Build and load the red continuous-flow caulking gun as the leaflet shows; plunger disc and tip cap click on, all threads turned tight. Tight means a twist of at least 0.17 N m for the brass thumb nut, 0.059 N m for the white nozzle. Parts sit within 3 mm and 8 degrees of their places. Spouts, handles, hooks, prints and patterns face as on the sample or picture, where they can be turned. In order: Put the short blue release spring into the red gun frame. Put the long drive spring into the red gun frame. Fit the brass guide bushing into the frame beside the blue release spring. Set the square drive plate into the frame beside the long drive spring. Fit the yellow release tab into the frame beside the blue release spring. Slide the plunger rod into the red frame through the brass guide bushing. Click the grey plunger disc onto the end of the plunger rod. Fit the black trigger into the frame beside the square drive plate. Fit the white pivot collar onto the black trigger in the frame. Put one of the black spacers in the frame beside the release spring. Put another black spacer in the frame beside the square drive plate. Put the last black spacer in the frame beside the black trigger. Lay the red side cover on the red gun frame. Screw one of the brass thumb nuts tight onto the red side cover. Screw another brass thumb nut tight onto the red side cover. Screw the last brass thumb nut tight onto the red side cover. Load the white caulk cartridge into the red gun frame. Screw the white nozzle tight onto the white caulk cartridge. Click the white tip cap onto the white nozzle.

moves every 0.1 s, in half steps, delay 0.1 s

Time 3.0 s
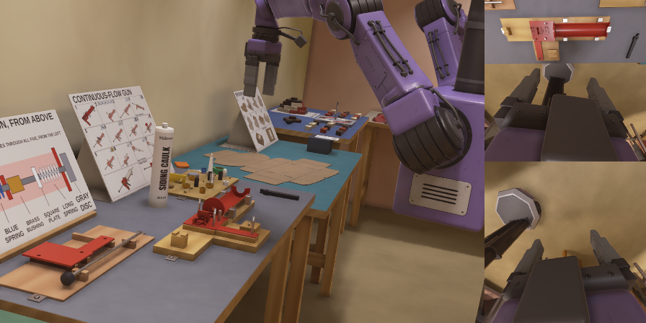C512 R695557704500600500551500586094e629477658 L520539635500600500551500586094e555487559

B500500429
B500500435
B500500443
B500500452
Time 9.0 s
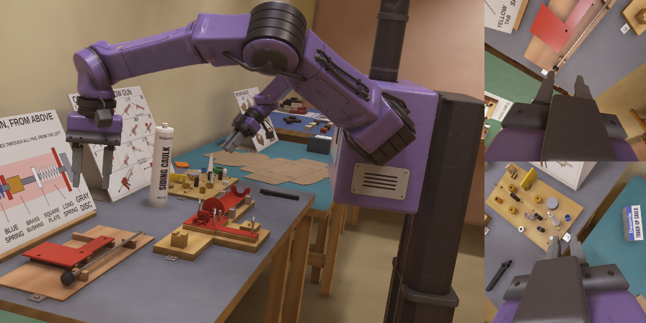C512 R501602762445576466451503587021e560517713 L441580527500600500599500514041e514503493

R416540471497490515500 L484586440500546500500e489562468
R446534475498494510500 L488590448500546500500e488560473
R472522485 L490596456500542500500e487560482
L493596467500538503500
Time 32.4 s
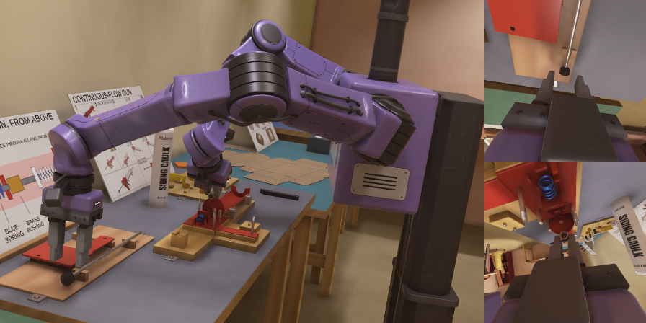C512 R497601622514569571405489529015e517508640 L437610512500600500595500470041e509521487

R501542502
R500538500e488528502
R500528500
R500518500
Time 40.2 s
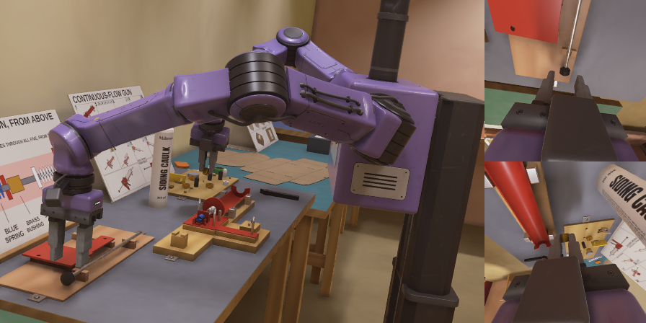C512 R491596661500594534402493518016e541509699 L437610513500600500595500470041e509521487

R506498404455502511500
R506500404455502511500
R506504407455502511500
R504506408455502511500
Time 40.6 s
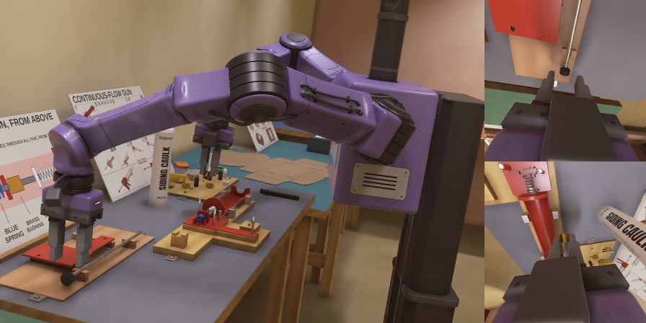C512 R492596644493599509403491522016e543513703 L437610513500600500595500470041e509521487

R506510410455502511500
R505512412458504512500e500536513
R507518414458504512500e497540513
R505524415458502512500e494542508
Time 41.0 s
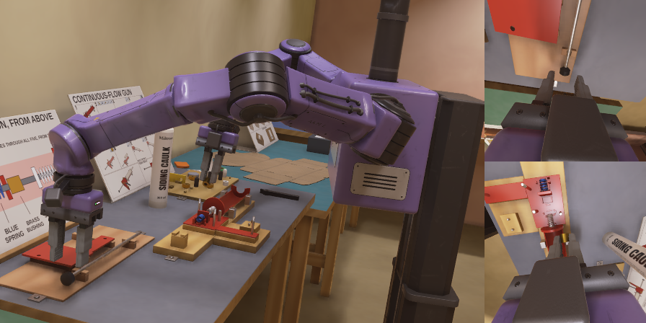C512 R493597629486598483404491525016e544517705 L437610513500600500595500470041e509521487

R505532421461502509500e489544506
R505540431465502508500
R503540448475502508500
R505536465484500506500
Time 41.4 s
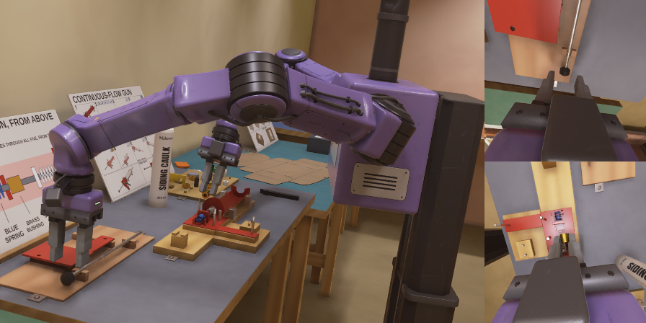C512 R493601615480591462405491529016e542524706 L437610513500600500595500470041e509521487

R503524482
hold
hold
hold
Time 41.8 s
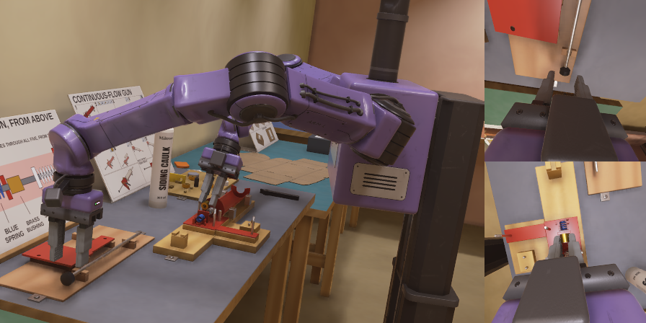C512 R494606611478587456405491529016e540527705 L437610513500600500595500470041e509521487

hold
R500504500
R500508500502500499500
R500516500
R501522502
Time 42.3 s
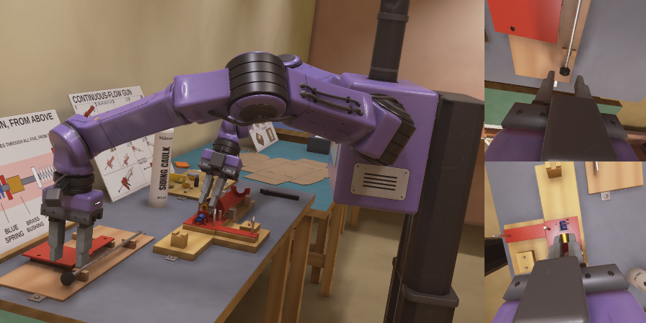C512 R494607611478587456405491529016e540528705 L437610513500600500595500470041e509521487

R501524502
R501522502
R500516500
hold
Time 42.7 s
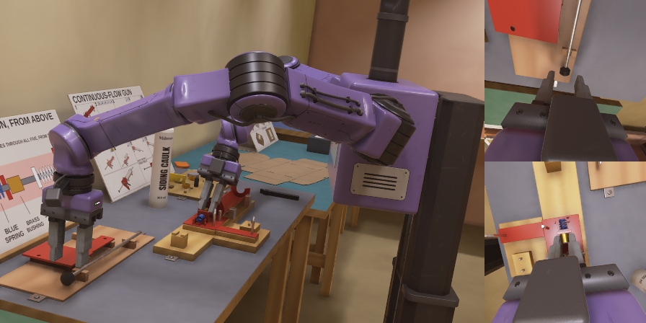C512 R494611611479588457405491529016e539529704 L437610513500600500595500470041e509521487

R502504499
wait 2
R500500500
hold
R500500500500500500510
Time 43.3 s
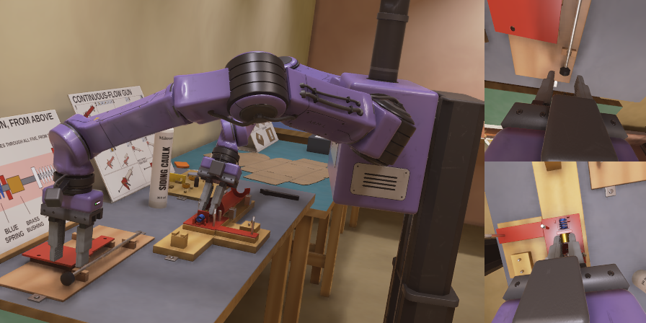C512 R494612611479588457405491529016e538529704 L437610513500600500595500470041e509521487

R500500500500500500504
R497498500
R497490500
R498480501
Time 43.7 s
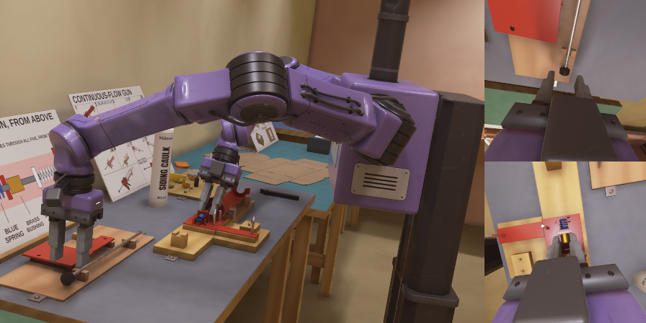C512 R494612611479588457405491529020e538529704 L437610513500600500595500470041e509521487

R502460506500502500500
R503442513502506499500
R503434529502514496500e540478526
R503438544501524492500
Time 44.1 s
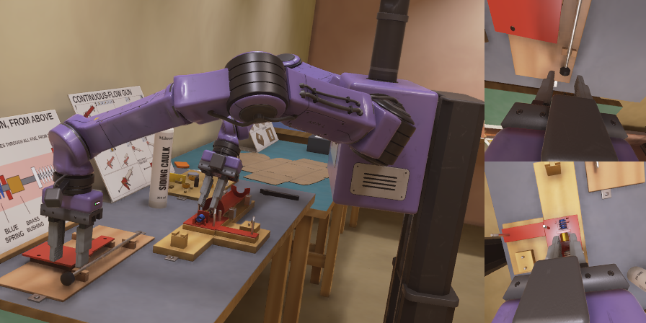C512 R494606612478588457405491530020e540526705 L437610513500600500595500470041e509521487

R503454560501532489500
R501466570503538487500
R499478574503542487500
R497484575504544486500
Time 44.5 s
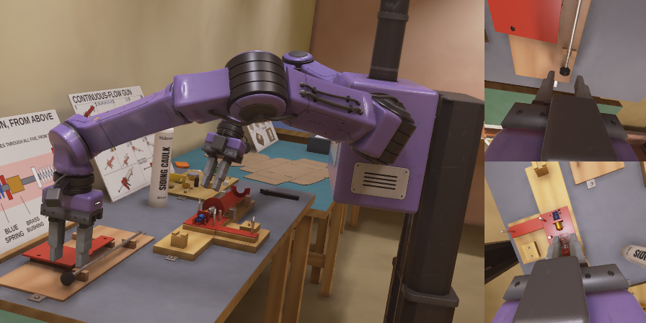C512 R494597620476589461411496546020e549524710 L437610513500600500595500470041e509521487

R494488575503544485500
R490492576503544485500
R484494575503544485500
R483496577504544486500
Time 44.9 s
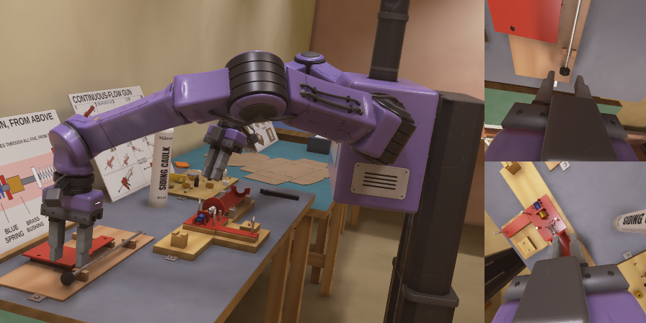C512 R494595633475592469426502567020e558524714 L437610513500600500595500470041e509521487

R477496576504544486500e523510509
R476498574504544486500
R473500574504544486500
R472502573504544486500
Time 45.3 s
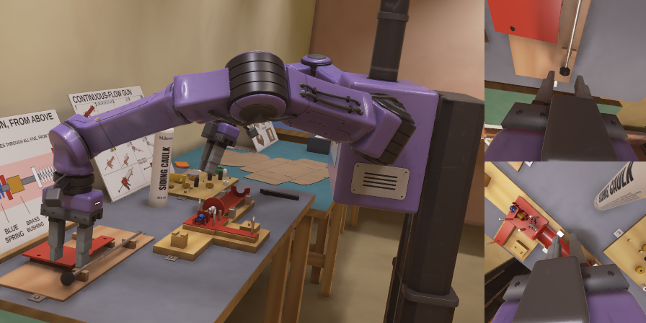C512 R490594646475594477446506584020e563525716 L437610513500600500595500470041e509521487

R469502572503546485500
R465502571501546486500
R463504572503546485500
R462506570504546486500
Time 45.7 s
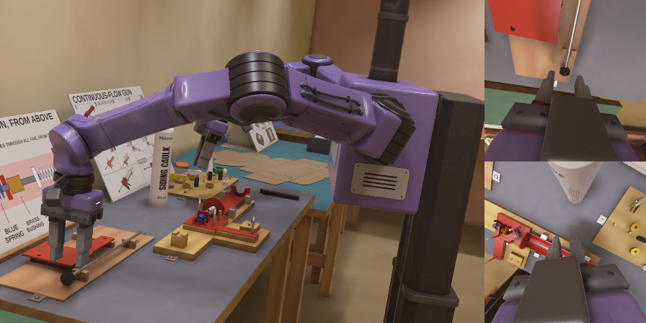C512 R485594659479597485471509595020e563524716 L437610513500600500595500470041e509521487

R459506570504546486500
R460508567504544486500
R458508566503544487500
R458510566504544486500e466492484
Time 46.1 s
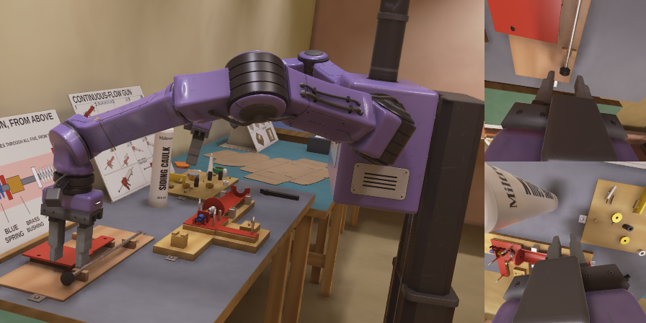C512 R478595671484598491499509600020e559522714 L437610513500600500595500470041e509521487

R457512564503544487500
R457514564504544486500
R456518563503546487500
R456522563504544486500
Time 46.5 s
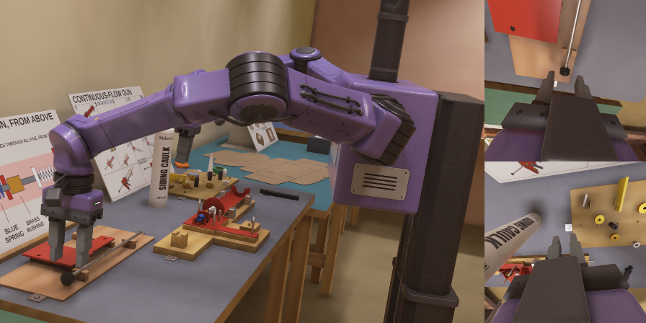C512 R471597682491599496525506597020e553521711 L437610513500600500595500470041e509521487

R458528559503542487500
R461534553504536489500
R469534541502526493500
R477530529502516496500
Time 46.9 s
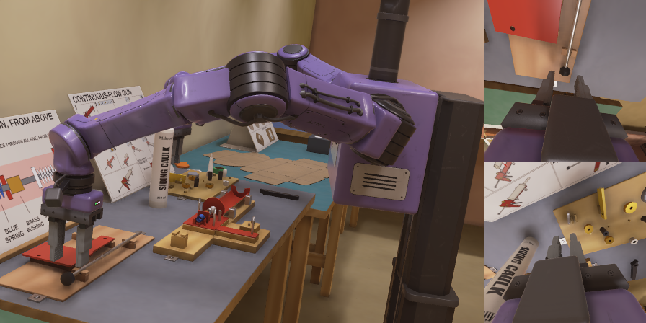C512 R464602692498600499549502587020e543521706 L437610513500600500595500470041e509521487

R487518516
hold
hold
hold
